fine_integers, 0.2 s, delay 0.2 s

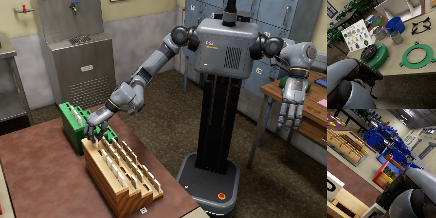R 667 -409 201, 22 -16 -96, 77 -58 27, 3, tips 16 36 123, 24 55 125, 6 55 124, -13 40 66. L 519 277 380, 0 0 -100, -100 0 0, 96, tips 17 13 122, 29 -106 123, 6 -107 125, -18 -107 121. Camera 1431 130 954, -79 -26 -56, -32 95 1
66701,-40941,20058,25922,12881,1822,288,1640,3587,12332,2420,5508,12476,560,5540,12384,-1310,3995,6557,51902,27679,37955,22211,-22210,-6,9600,1685,1262,12196,2906,-10596,12349,560,-10688,12460,-1799,-10703,12099

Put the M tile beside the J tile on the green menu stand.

65886,-41987,25817,25982,12902,1796,0,2231,7256,10376,2218,3592,11503,560,3994,11446,-1313,3995,6132,51889,27702,37966,22221,-22202,-3,9600,1684,1262,12196,2906,-10596,12349,560,-10688,12460,-1799,-10703,12099
